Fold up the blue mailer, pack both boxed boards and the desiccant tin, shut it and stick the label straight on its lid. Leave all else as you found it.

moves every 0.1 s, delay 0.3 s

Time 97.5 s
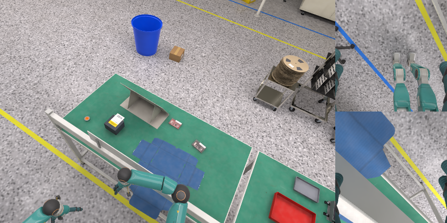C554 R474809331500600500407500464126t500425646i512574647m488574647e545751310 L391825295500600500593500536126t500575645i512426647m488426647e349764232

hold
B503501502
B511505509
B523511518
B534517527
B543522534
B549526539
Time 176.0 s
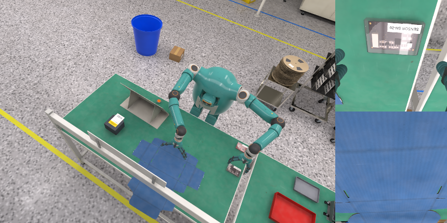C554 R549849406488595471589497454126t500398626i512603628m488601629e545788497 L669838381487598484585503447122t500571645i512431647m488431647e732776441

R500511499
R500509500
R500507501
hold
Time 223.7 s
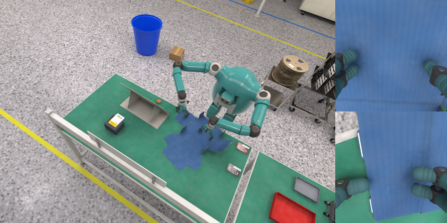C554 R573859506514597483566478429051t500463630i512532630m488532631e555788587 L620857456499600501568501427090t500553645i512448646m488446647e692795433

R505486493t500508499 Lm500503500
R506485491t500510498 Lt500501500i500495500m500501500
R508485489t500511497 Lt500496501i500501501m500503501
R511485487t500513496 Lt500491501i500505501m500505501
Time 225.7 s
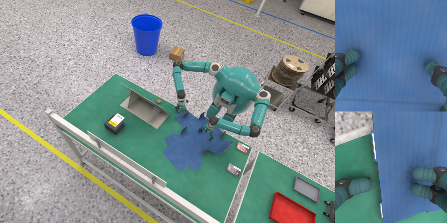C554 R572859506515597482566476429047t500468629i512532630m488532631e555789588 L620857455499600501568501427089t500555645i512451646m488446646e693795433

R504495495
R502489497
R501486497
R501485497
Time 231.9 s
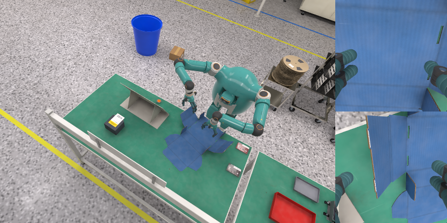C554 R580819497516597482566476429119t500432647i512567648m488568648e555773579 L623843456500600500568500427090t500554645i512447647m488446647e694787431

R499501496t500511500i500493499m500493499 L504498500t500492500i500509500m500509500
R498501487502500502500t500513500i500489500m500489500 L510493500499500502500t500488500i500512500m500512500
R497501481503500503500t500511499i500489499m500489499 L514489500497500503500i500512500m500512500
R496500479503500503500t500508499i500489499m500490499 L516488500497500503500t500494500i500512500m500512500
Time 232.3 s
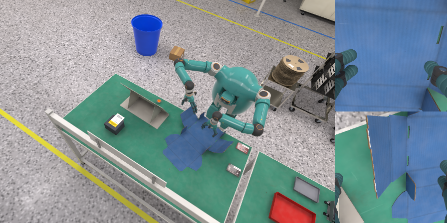C554 R580819497516597482566476429126t500425646i512573647m488573647e555774579 L624843456500600500568500427090t500553645i512447647m488447647e695787431

R496501479503500503500t500506500i500489500m500489500 L515488500498500502500t500496500i500512500m500512500
R496501479502500503500t500506500i500488500m500488500 L515488500498500502500t500496500i500512500m500512500
R496503480503500503500t500506500i500487500m500488500 L515488501497500502500t500491500i500512500m500512500
R497503480503500503500t500507500i500488500m500488500 L516488501497500502500t500488500i500511500m500512500
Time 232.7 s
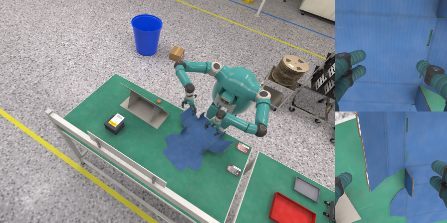C554 R578819489512598486567482428100t500440645i512557646m488558647e557774567 L630838456496600497568501427064t500542645i512462647m488461647e702784428

R497504481503500502500t500507500i500488500m500488500 L516488500498500503500t500488500i500505500m500505500
R498505483502500502500t500508500i500488500m500488500 L516489500498500503500t500488500i500505500m500505500
R499506485502500502500t500509500i500488500m500488500e506498484 L516491501497500502500t500498499i500503499m500503499
R499506488t500509500i500488500m500488500 L517494501497501502500t500498500i500502500m500503500
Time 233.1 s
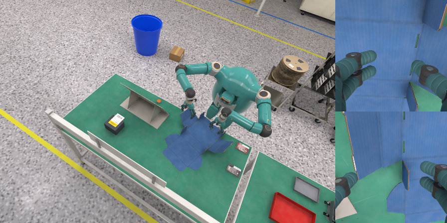C554 R577820480508599491568487428078t500448646i512543647m488544647e559775557 L636833456492599493568500427040t500532645i512476647m488475647e709781426

R499506491502500501500t500509500i500488500m500488500 L516497500498500502500t500498500i500501500m500501500
R499506492t500511500i500495500m500490500 L513499500498500502500t500494499i500503499m500503499
R500507491501500501500t500512500i500495500m500495500 L510501500t500501500i500501500m500501500
R500507491502500500500t500512500i500496500m500496500 L509503501499500501500t500498500i500503500m500503500
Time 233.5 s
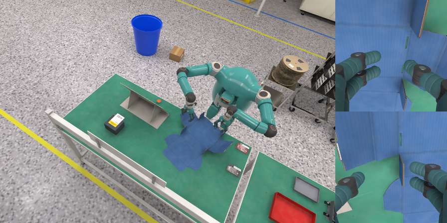C554 R576823474507600494568491427054t500458646i512529647m488530647e562775550 L643829456487599489568500426030t500526645i512479646m488479646e716779425

R501507492502500500500t500509500i500499500m500499500 L509504501499500502500t500500501i500499501m500499501
R501508492t500503499i500496499m500496499 L509504500499500502500t500497500i500501500m500501500
R501508492501500501500t500503500i500499500m500499500 L509504500499500501500t500499500i500498500m500498500
R500508493502500500500t500502500i500498500m500498500 L508505501499500501500
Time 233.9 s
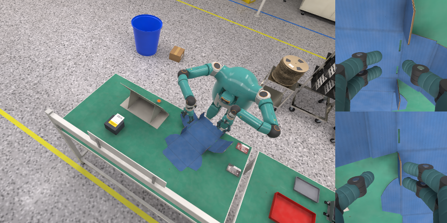C554 R575826471506600497568493427033t500472646i512522647m488522647e564776545 L648830456485598486568500426026t500523645i512481646m488481646e721779425

R500508493502500500500t500506499i500497499m500497499 L508506501498500501500e509498500
R500508493t500501500i500499500m500499500 L509506500498500501500
R501508492501500501500t500501500i500501500m500501500 L509505500499500501500
R501509492502500500500 L509506501499500501500
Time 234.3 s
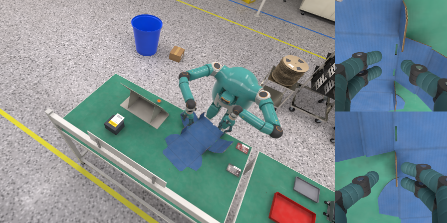C554 R576830467506600499568495427027t500476645i512521646m488520647e566778541 L652832456483597485568500426025t500522645i512479646m488479646e725779425

R501508492502500500500 L508505500
R500507493 L508505500499500501500
R500506495501500501500m500501500 L507504501499500501500
hold
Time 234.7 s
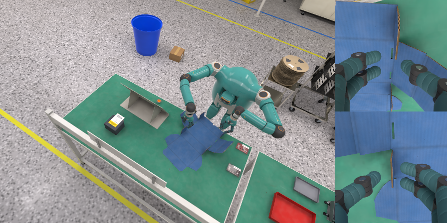C554 R576833464506600502568497427025t500477645i512520646m488520646e569779536 L656834456481597482568500426026t500522645i512479646m488479646e729779425

L500501500
hold
hold
hold
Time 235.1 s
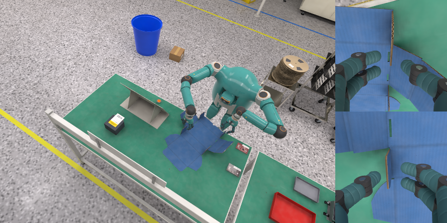C554 R576835462505600503568499427026t500478645i512521646m488521646e570780534 L658836456480596481568500426026t500522645i512479646m488479646e731780425

hold
R500499500 L500499500
hold
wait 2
R499506500501500499500t500504500i500496500m500496500 L500506500498500502500t500496500i500505500m500505500
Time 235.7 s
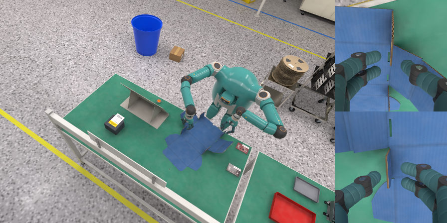C554 R576835462505600503568499427026t500478645i512521646m488521646e570780535 L658836456480596482568500426026t500522645i512479646m488479646e731780425

R499512500 L500512501497500504500
R500515500501500499500t500504500i500496500m500496500 L501515502496500505500t500496500
R500514500501500499500t500504500i500496500m500496500 L501514501496500505500t500496500i500505500m500505500
R500511500t500504500i500496500m500496500 L500511501497500503500t500496500i500505500m500505500e501515500
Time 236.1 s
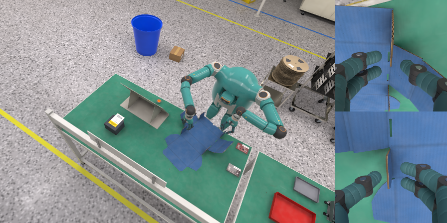C554 R576837462506600504568499427021t500480645i512518646m488519646e570781534 L658838456477595479568500426020t500519645i512482646m488482646e732781425

R500507499t500504500i500496500m500496500 L500508500498500502500t500496500i500505500m500505500e501519501
R500506500500500499500t500504500i500496500m500495500 L497506502497502502500t500496500i500505500m500505500e498537503
R500506500t500504500i500496500m500495500 L495505504497503502500t500496500i500505500m500505500e494569510
R500506500t500504500i500496500m500495500 L500505501498499502500t500496500i500505500m500505500e497588521
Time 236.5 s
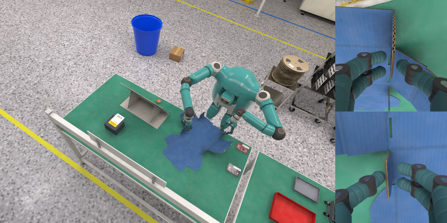C554 R575842462507600505568499427012t500485645i512514646m488514646e571784533 L658843457472593475568500426010t500514645i512487647m488487647e733788425

R500504500501500500500t500504500i500496500m500495500 L505504497500497501500t500496500i500505500m500505500e501563520
Rt500504500i500496500m500495500 L504502497500498500500t500496500i500505500m500505500e502526511
Rt500504500i500496500m500495500 Lt500497499i500503499m500503499
Rt500499500i500495500m500500499 Lt500488494i500509495m500508495
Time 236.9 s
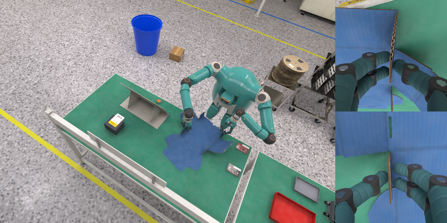C554 R575844462508600505568499427002t500489645i512510646m488509647e571785533 L657845457470592473567501426001t500510645i512492647m488492647e732817431

Rt500508496i500495498m500494497 Lt500480489i500515492m500514492
R500500500t500516491i500490494m500488493 Lt500479487i500516491m500516491
Rt500523487i500485492m500483492 Lt500479488i500517492m500516492
Ri500485492
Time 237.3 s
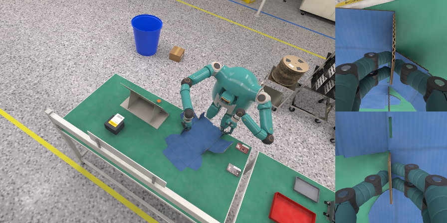C554 R575844462508600506568499427000t500490645i512507647m488507646e571785533 L658845457470592473568500427000t500508645i512494646m488494646e732819432

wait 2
R499500499500499500500 L499500502500499500500e493517507
R499500499500497500500 L499500504500498500500e487531515
R499500498500496500500 L499500505500497500500
R498499497500496500500 L499500503
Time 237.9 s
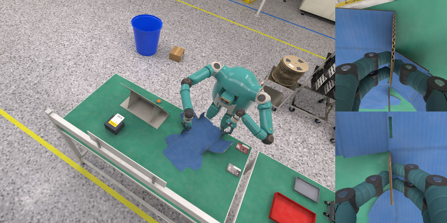C554 R575844462508600506568499427000t500492644i512506646m488506646e571785533 L658845457470591473568500427000t500508644i512494646m488494646e731821433

R499500498500497500500
L500500501
hold
L500500500
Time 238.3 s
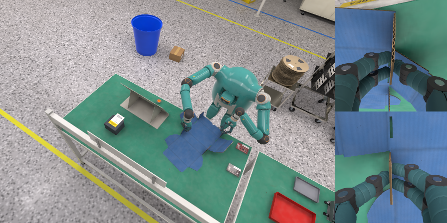C554 R575844461508600506572499430000t500492644i512507646m488506646e572785532 L657845458471591472570501429000t500508644i512494646m488494646e728827436

hold
R501503502500501500500 L500503498e503496498
R502506503500502501500 L499506496500499499500e504492496
R504505504496502504500 L497506494504499495500e499487493
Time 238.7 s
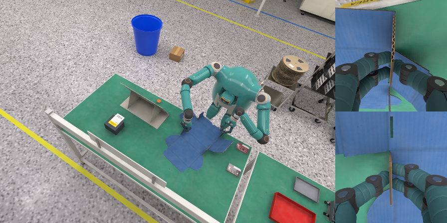C554 R575844461507600506572499431000t500492644i512507646m488506646e572785532 L657845458471591472570501429000t500508644i512494646m488494646e728827436

R506505506492501508500 L494505492508500491500e494482490
R507504508490500510500 L492504491511500489500e490479489
R508504509488500512500 L491503490514499487500e488477490
R509504510486500514500t500519490i500483492 L490503488516499485500e485474490
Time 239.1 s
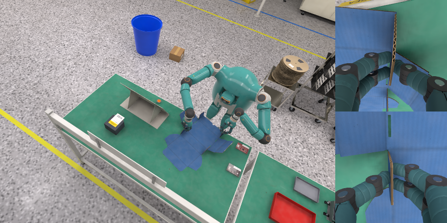C554 R576845463501600499570499429000t500493644i512507646m488506646e569785537 L656845457477594477570500429000t500508644i512495646m488493646e727821433

R511505512485499515500 L489503488517500484500e483472491
R511507512484499515500 L489505488517500484500e481474493
R511508511485499514500 L490506487516499485500e480478495
R508508508491499509500 L494506491510499490500e486488498
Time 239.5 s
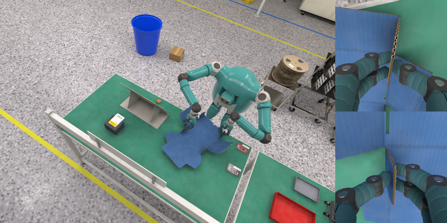C554 R580844466480596479570499429000t500493644i512508646m488506646e563783546 L653844454498600498570500428000t500507644i512494646m488492646e720809429

Ri500482491m500483491 L498507496504499496500e495498500
L500507498
hold
hold
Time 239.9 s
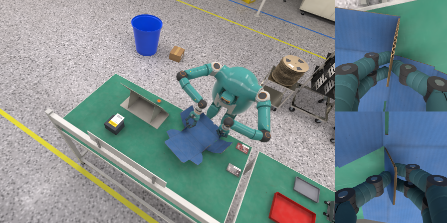C554 R582844468467588465571498430000t500493644i512508646m488506646e561783550 L650844451512599512570501429000t500507644i512494646m488492646e715802427

R503508506501501500500 L495508494499501499500e498496499
R505508509500503500500t500517491i500483492 L491508489499503500500e495489498
R506509511500504500500 L490510486499503500500t500482490i500516492e495487498
R507510511501503500500 L489511486499503501500e495489499
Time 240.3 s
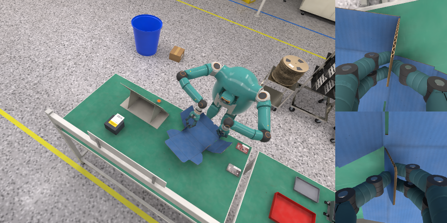C554 R583844469467587465570498429000t500493644i512508646m488506646e561783550 L649844450512599512570500428000t500507643i512494646m488492646e714801427

R507511511501503501500 L489513486499503501500t500483492e495495500
R508512511501503501500t500516492m500484492 L490514486498503501500
R508514511501502500500 L490515488
R508514510 L490516489
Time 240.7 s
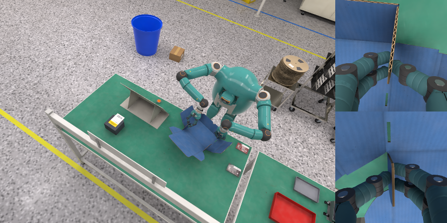C554 R585844472463586465567498426000t500493644i512508646m488506646e561784550 L645846445511599511566501425000t500506643i512493646m488491647e712796427

R507514509501501500500 L491516490
R506513507 L492514492
R504511504 L495509495
Lt500481490i500515493m500516492
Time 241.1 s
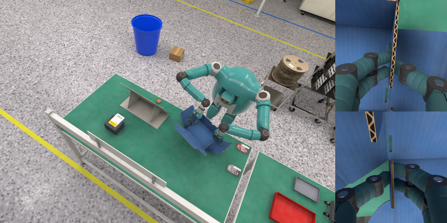C554 R588847476461585465565498424000t500493644i512508646m488506645e561786550 L641851441511599510565500424000t500508644i512494646m488493646e708798428

L499504498
hold
R500508502t500515493m500485494 Lt500482490m500515492
R502510503505503503500t500514493m500486494 Lt500483491i500513494m500515493
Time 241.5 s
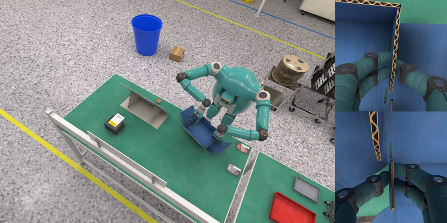C554 R589848476461585465565498424000t500493644i512508646m488506645e561787550 L640853440511599510565500424000t500508644i512494646m488493646e707798428

R505512504507507507500t500514494i500484492e512502476 Lm500514493
R507513504506508509500t500513494i500485492m500487494 Lt500484492i500512495
R507513505503506509500m500487495
R506513506499504509500m500488495 Lm500513494
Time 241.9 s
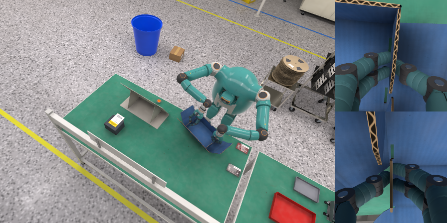C554 R590849477455584470561505421000t500492644i512507646m488506645e564787545 L639853440511599509565500424000t500508644i512494646m488493647e707798428

R504512506496502508500i500486493m500489496 Lt500485492
R504510505494500508500
R503514505493500510500t500516492i500489495m500488495
R502517505493500512500
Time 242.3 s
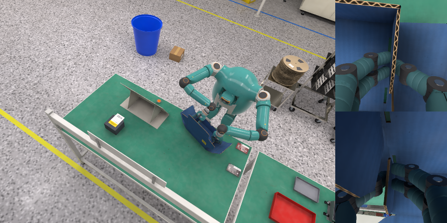C554 R592851479443577472555511417000t500491645i512507646m488506645e568789538 L639853440511599509565500424000t500508644i512494646m488493647e707798428

R500510501492501512500
R499505500495501508500
hold
Li500511495
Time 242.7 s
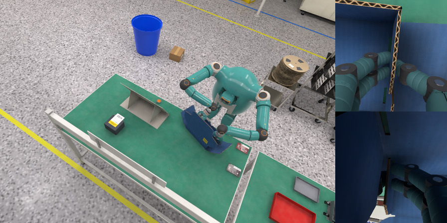C554 R593853480435568466554510416000t500491645i512506646m488505646e570793536 L639853440511599509565500424000t500508644i512494646m488493647e707798428

hold
Lt500488494i500508497m500510495
R498507500497500505500 Lt500496498i500503499m500504498
R498508500496500506500 L499499500t500501500i500499500m500499500
R498509501496501507500 L498485498499502502500t500502500i500498500m500498500
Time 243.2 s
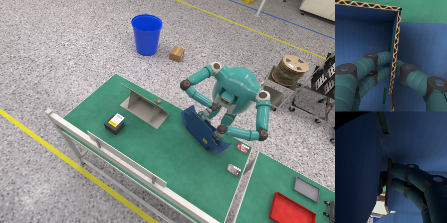C554 R593853480434567466554510416000t500491645i512506645m488505646e570793535 L639853440511599509565500424000t500508644i512494646m488493647e707798428

R498509501496501508500 L497470496497503504500t500503500i500497500m500497500
L497463494497503505500t500504500i500496500m500496500
L499463492499502506500t500512500i500487500m500487500
L505461483504501509500t500517500i500482500m500483499
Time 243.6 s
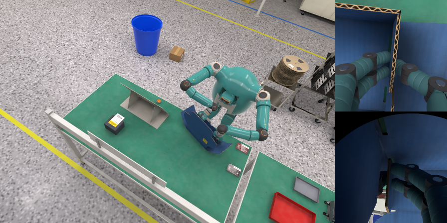C554 R594854480432564464553509416000t500491645i512506645m488506646e571795534 L639849440509599508564500423002t500510645i512491646m488491647e708795427

L512460474508501513500
L518466464512500515500t500508501m500491500
L521474458514500514500m500496500
R497506499 L522484455516500514500
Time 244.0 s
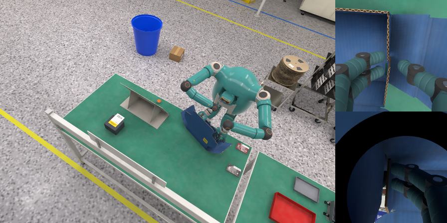C554 R594854480431562463553509416000t500491645i512506645m488506646e571795534 L640832434497599510561510421029t500524645i512478646m488478647e717788425

L524493453517500514500
L523510456517500514500
L521524462517500514500
L518535470517500513500
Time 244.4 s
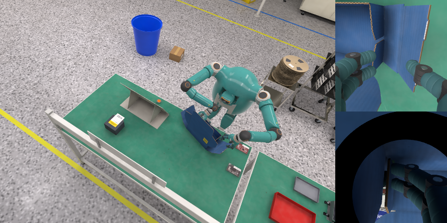C554 R594854480431562463553509416000t500491645i512506645m488505646e572795534 L649821416476592532556540427040t500529646i512472646m488472646e730789425

L513540476515500512500
L505542488512500509500e486521503
L496539501509500507500e489519504
L489526511507500506500
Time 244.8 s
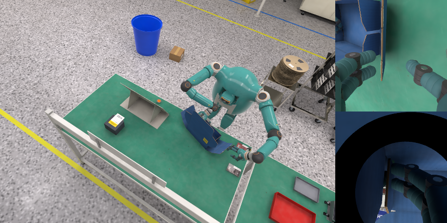C554 R594854480430561463553509416000t500491645i512506645m488505646e572795534 L657831401459573554545568442040t500529646i512472646m488472646e728799426

L486512515505499504500
L490505510503499502500
L497502503
hold
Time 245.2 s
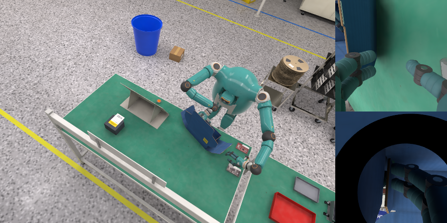C554 R593854480430561463553509416000t500491645i512506645m488505646e571795534 L654844403451560563536580452040t500529646i512472646m488472646e726806427

hold
hold
hold
L499501499
hold
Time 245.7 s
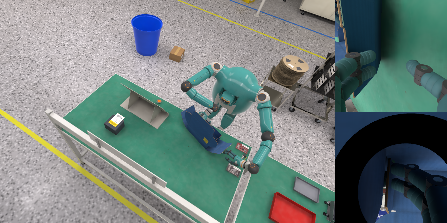C554 R593854480430561463553509416000t500491645i512506645m488505646e572795534 L653845405450559564536581454040t500529646i512472646m488472646e726807428

hold
L493496507502500502500
L487491514505500504500
L486489517506500504500
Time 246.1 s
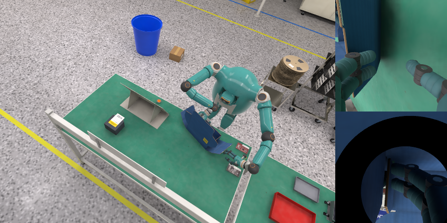C554 R593854480430561463553509416000t500491645i512506645m488505646e572795534 L653845405450559564536581454040t500529646i512472646m488472646e726807428

L486489517506500504500
L485490517506500505500
L485493517506500505500
L484495518506500505500
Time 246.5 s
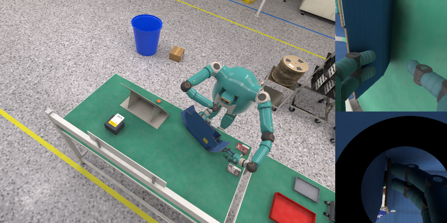C554 R593854480430561463553509416000t500491645i512506645m488505646e572795534 L648841411448552568532586459040t500529646i512472646m488472646e727810428

L484496518506500505500
L484499519506500505500
L484502519505500504500e499509504
L484505519503500502500
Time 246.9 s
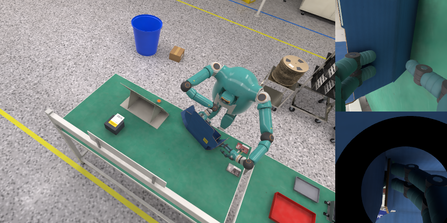C554 R593854480430561463553509416000t500491645i512506645m488505646e572795534 L642837419444542572525591467040t500529646i512472646m488472646e727814430

L484505519m500500501
L486506516496500497500
L489504512490500492500
L491502509485500488500
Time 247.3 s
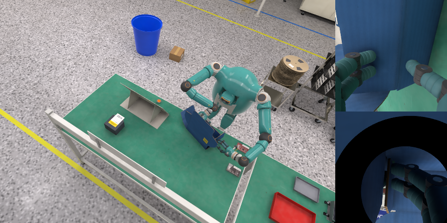C554 R593854480430561463553509416000t500491645i512506645m488505646e572795534 L635838428443535574521594473040t500529646i512472646m488472646e726818432

L493502508482500485500m500501500
L494503507480500483500
L495507506481500484500
L496515504486500488500m500499500
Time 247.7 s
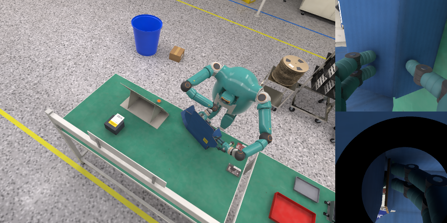C554 R593854480430561463553509416000t500491645i512506645m488505646e572795534 L631839433448554567532584457039t500529646i512472646m488473647e726812430

L497522502490500492500e493494498
L498519501488499493500
L498513500484498492500t500501499
L497511500481497491500
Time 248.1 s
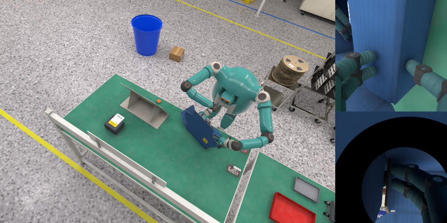C554 R593854480430561463553509416000t500491645i512506645m488505646e572795534 L630844435461577550547564439040t500529646i512472646m488472647e723806428

L497509499478497489500i500502501
L498509499477497487500i500503500m500502500
L498510500477498486500i500504500m500503500
L499512501478500485500
